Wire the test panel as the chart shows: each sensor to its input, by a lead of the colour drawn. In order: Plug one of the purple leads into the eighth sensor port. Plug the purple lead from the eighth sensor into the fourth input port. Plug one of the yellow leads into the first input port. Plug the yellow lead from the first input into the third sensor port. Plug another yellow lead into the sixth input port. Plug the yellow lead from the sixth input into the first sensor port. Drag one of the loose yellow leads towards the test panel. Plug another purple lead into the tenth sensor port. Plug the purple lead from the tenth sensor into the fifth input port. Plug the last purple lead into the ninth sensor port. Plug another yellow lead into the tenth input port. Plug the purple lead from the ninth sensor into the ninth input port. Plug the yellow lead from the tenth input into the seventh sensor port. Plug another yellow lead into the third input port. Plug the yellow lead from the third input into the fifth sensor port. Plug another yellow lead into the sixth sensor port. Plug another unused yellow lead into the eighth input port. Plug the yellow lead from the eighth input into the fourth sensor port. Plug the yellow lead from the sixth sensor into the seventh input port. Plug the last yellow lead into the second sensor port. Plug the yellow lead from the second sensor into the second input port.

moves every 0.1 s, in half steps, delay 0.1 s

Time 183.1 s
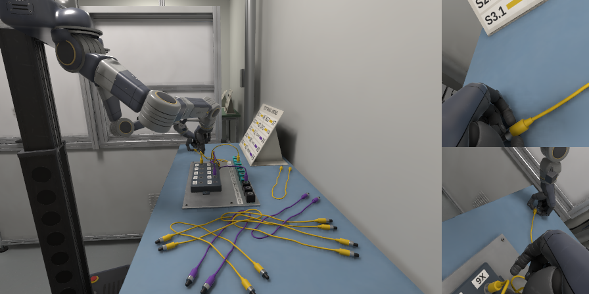C514 R474570515504600506464496593010t515529624i515564625m507543574r490540566l479539560e455514418 L455597605500600500411500454005t517467606i518439607m507457574r490460566l478461560e376547541

Lt500498500i500504501
Lt500502500i500501500
Lt501498498i501502498m500500498r500500499l501500498
Lt501495497i501505497m500500497r500500497
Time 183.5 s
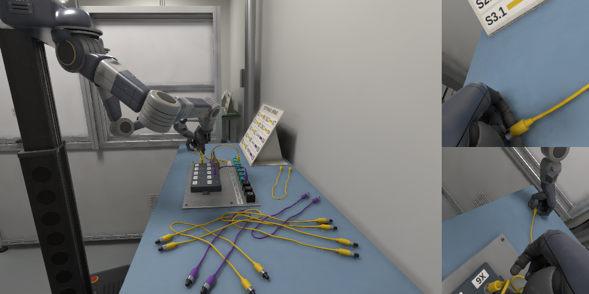C514 R474570515504600506464496593010t515529624i515564625m507543574r490540566l479539560e455514418 L455597605500600501411500454004t517468606i518440607m507457574r490460566l478461560e376547541

L496504499t501494497m500500497l501500497
Lt501493497i501506498m500500497r500500497
Lt500494498m500500497r500500497l501500497
Lm500500497r500500497
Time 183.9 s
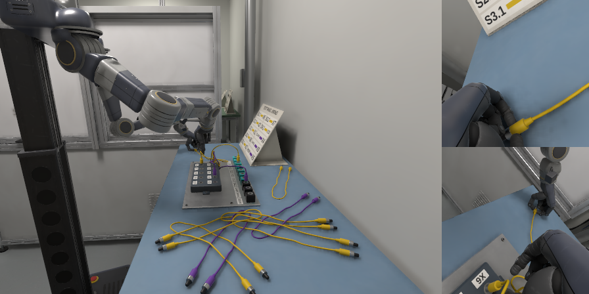C514 R474570515504600506464496593010t515529624i515564625m507543574r490540566l479539560e455514418 L455598605500600500411500454002t518466605i519441606m507457571r490460563l479461557e376547541

Li501506498m500500497r500500497l500500498
L497496500t501494497m500500497r500499497l500500498
L497488500
L499476499t501493497i501507498m500500497r500499498l500499498
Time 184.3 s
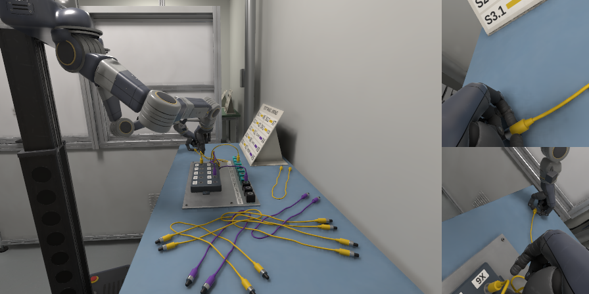C514 R474570515504600506464496593010t515529624i515564625m507543574r490540566l479539560e455514418 L455597605500600500411500454002t518466605i519442607m507456566r490459559l479461553e376547541

L499466499
L499464499
L499466499m500499499r499499499l500499499
L499478499
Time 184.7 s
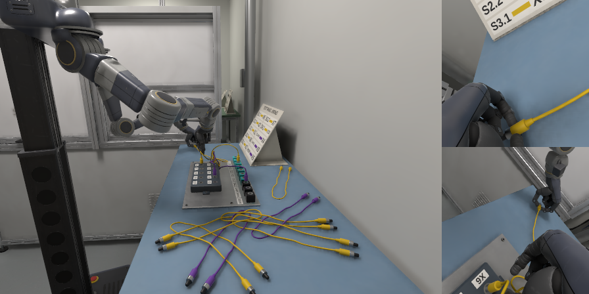C514 R474570515504600506464496593010t515529624i515564625m507543574r490540566l479539560e455514418 L455590605500600500411500454001t518466606i519442608m507456564r490459557l479460552e376547541

hold
Li501507496m500499499r500499499l500499499
hold
Rt500498500i500502500 L499496499t501491496i501508496l500499500
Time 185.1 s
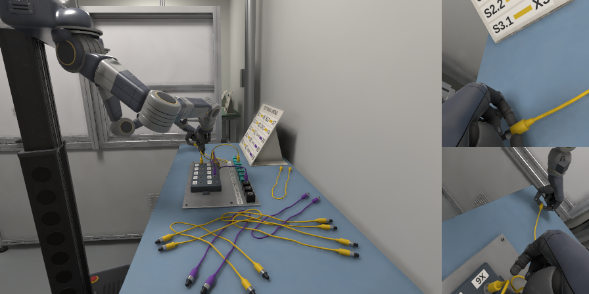C514 R474570515504600506464496593010t515529624i515564625m507543574r490540566l479539560e455514418 L455589605499600500411500454002t518466606i519442607m507455563r490458556l478459551e377547541

R497490503 L499484499t501488494i502512494
R496478510 L498470496500500497500t501487493i502512493
R497464524505496497500 L502454489492502491500t502486493i502513493e508498497
R495454541511492491500 L506444481485504481500e508498497
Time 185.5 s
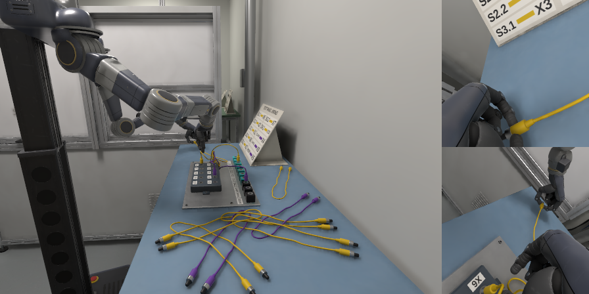C514 R474567517504600507463495593013t515527624i515566625m507543574r490540566l479539560e456513419 L455584604501600500411501454002t517465606i519442607m507455562r490457556l478458551e377547541

R493448556516490485500 L508442475474508469500
R491446564520488483500e513490528 L509448468466512460500
R490448571526486483500e510496531 L511454467462512453500
R490450574527484481500 L512462465459512453500
